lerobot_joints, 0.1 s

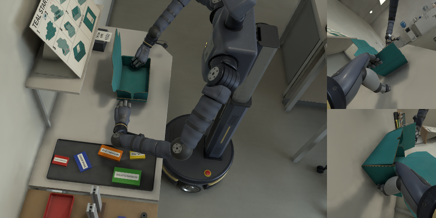R joints 47 57 -91 101 68 -12 -63, 474 -184 22, 56 2 -83, -7 100 -2, 3, tips 12 35 124, 21 53 125, 4 54 124, -13 54 121, -27 53 109. L joints 29 48 -53 72 144 -67 -110, 461 185 86, 3 -65 -76, -3 76 -65, 74, tips 15 -3 125, 21 -91 125, 4 -92 125, -12 -91 122, -27 -91 108. Torso joints 774. Base. Camera 329 1092 1531, -3 -55 -83, -99 -10 10
{"right_j1.pos": 47.2, "right_j2.pos": 57.0, "right_j3.pos": -91.2, "right_j4.pos": 100.7, "right_j5.pos": 68.0, "right_j6.pos": -12.2, "right_j7.pos": -62.6, "right_grip.pos": 4, "right_thumb_x.pos": 12.1, "right_thumb_y.pos": 35.4, "right_thumb_z.pos": 123.9, "right_index_x.pos": 20.7, "right_index_y.pos": 53.4, "right_index_z.pos": 124.7, "right_middle_x.pos": 4.2, "right_middle_y.pos": 54.2, "right_middle_z.pos": 124.0, "right_ring_x.pos": -12.6, "right_ring_y.pos": 53.9, "right_ring_z.pos": 120.9, "right_little_x.pos": -26.9, "right_little_y.pos": 53.5, "right_little_z.pos": 108.7, "left_j1.pos": 29.4, "left_j2.pos": 48.1, "left_j3.pos": -53.0, "left_j4.pos": 72.1, "left_j5.pos": 143.9, "left_j6.pos": -66.9, "left_j7.pos": -110.2, "left_grip.pos": 77, "left_thumb_x.pos": 15.1, "left_thumb_y.pos": -2.9, "left_thumb_z.pos": 124.6, "left_index_x.pos": 20.9, "left_index_y.pos": -91.2, "left_index_z.pos": 125.0, "left_middle_x.pos": 4.0, "left_middle_y.pos": -91.8, "left_middle_z.pos": 125.3, "left_ring_x.pos": -12.3, "left_ring_y.pos": -91.1, "left_ring_z.pos": 121.6, "left_little_x.pos": -26.9, "left_little_y.pos": -91.4, "left_little_z.pos": 108.4, "t1.pos": 774.0, "forward.pos": 0.0, "left.pos": 0.0, "turn_left.pos": 0.0}

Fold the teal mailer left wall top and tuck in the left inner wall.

{"right_j1.pos": 43.6, "right_j2.pos": 56.5, "right_j3.pos": -86.6, "right_j4.pos": 101.6, "right_j5.pos": 59.7, "right_j6.pos": -15.4, "right_j7.pos": -57.1, "right_grip.pos": 0, "right_thumb_x.pos": 16.2, "right_thumb_y.pos": 73.3, "right_thumb_z.pos": 104.2, "right_index_x.pos": 19.5, "right_index_y.pos": 33.4, "right_index_z.pos": 114.6, "right_middle_x.pos": 4.4, "right_middle_y.pos": 49.4, "right_middle_z.pos": 121.7, "right_ring_x.pos": -12.0, "right_ring_y.pos": 50.2, "right_ring_z.pos": 119.3, "right_little_x.pos": -26.8, "right_little_y.pos": 52.9, "right_little_z.pos": 108.4, "left_j1.pos": 27.4, "left_j2.pos": 44.0, "left_j3.pos": -50.0, "left_j4.pos": 72.9, "left_j5.pos": 144.0, "left_j6.pos": -66.2, "left_j7.pos": -109.7, "left_grip.pos": 77, "left_thumb_x.pos": 15.2, "left_thumb_y.pos": -3.0, "left_thumb_z.pos": 124.6, "left_index_x.pos": 20.9, "left_index_y.pos": -91.2, "left_index_z.pos": 124.9, "left_middle_x.pos": 3.7, "left_middle_y.pos": -92.4, "left_middle_z.pos": 125.2, "left_ring_x.pos": -12.8, "left_ring_y.pos": -91.6, "left_ring_z.pos": 121.9, "left_little_x.pos": -27.1, "left_little_y.pos": -92.2, "left_little_z.pos": 107.9, "t1.pos": 773.8, "forward.pos": 0.0, "left.pos": 0.0, "turn_left.pos": 0.0}
